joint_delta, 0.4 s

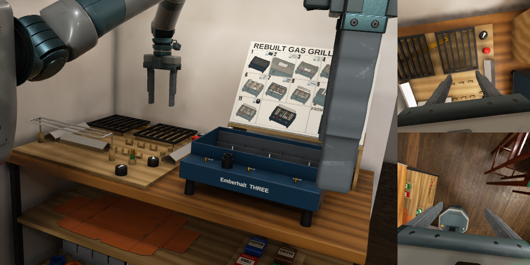R joints 116 19 -98 73 -66 98 -126, 668 -95 361, 0 0 -100, 0 -100 0, 128. L joints 139 48 89 84 51 61 -39, 118 854 168, 4 -1 -100, 99 -13 4, 73. Torso joints 667. Base. Camera 644 -469 468, -26 92 -27, 95 29 8

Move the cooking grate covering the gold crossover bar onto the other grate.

R500500500499500500499500 L569613369368500560462500 B500500500
